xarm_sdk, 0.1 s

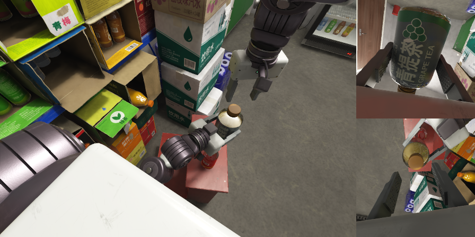R 478 61 931, 0 1 -100, -61 80 1, 60. L 479 65 790, 90 -34 -27, 36 93 1, 79. Camera 114 39 1298, 48 30 -83, 53 -85 0
right.set_servo_cartesian([478.1, 61.3, 931.3, 179.5, 0.3, -142.7])
right.set_gripper_position(491)
left.set_servo_cartesian([478.7, 64.7, 789.7, 178.8, 74.5, 157.8])
left.set_gripper_position(644)

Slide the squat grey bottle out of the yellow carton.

right.set_servo_cartesian([478.7, 59.3, 929.5, 179.9, 0.1, -142.8])
right.set_gripper_position(482)
left.set_servo_cartesian([476.6, 59.2, 792.0, 179.2, 75.0, 157.4])
left.set_gripper_position(597)
